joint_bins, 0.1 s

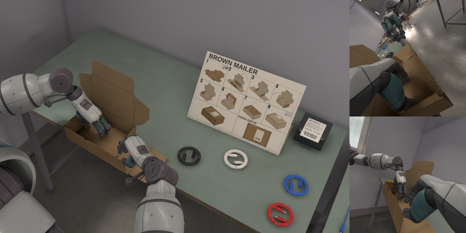R joints 19 52 -15 118 100 -41 -38, 542 -172 904, 9 57 -82, 59 63 50, 15, tips 21 40 153, 30 76 154, 6 76 155. L joints 51 32 -41 103 67 -73 -50, 634 51 824, 14 -1 -99, -1 100 -1, 56, tips 21 -20 154, 30 -96 155, 6 -96 154. Torso joints 502. Base. Camera -149 -772 2053, 60 34 -72, 53 -85 3

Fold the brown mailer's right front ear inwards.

116 132 132 137 127 134 128 32 128 128 128 128 128 128 128 128 128 128 128 128 128 128 128 128 118 128 128 128 128 128 128 128 128 128 128 128 128 128
